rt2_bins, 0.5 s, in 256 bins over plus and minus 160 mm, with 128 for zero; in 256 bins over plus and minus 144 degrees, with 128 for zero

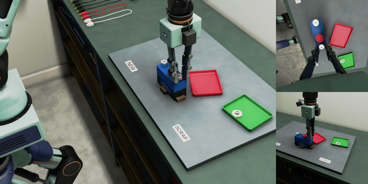R 515 -150 116, 0 0 -100, 100 2 0, 26. Base. Camera 78 -808 761, 31 68 -67, 88 -47 -7

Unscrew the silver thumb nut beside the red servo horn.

0 124 131 128 128 128 84 225 128 128 128
